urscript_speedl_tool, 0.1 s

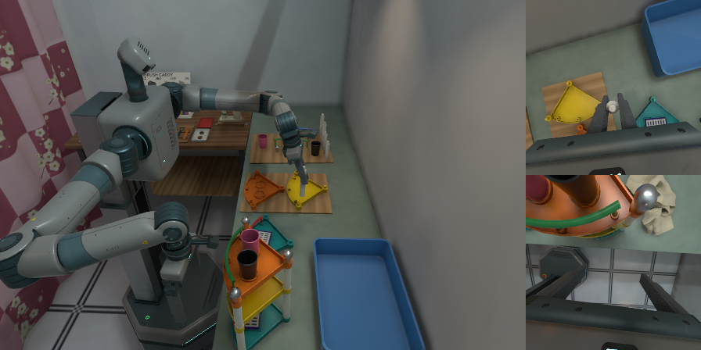R -212 775 546, 0 100 0, -14 0 -99, 128. L 148 814 1094, 30 95 -5, -17 0 -99, 21. Base. Camera 1031, -1 59 81, 100 2 0

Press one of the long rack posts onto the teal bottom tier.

speedl(in_tool([0.000, 0.000, 0.000, 0.00, 0.00, 0.00]), a=5) # right
rq_move(0) # right
speedl(in_tool([-0.047, 0.228, 0.021, -0.04, 0.01, 0.09]), a=5) # left
rq_move(255) # left
set_base([0.000, 0.000, 0.00])
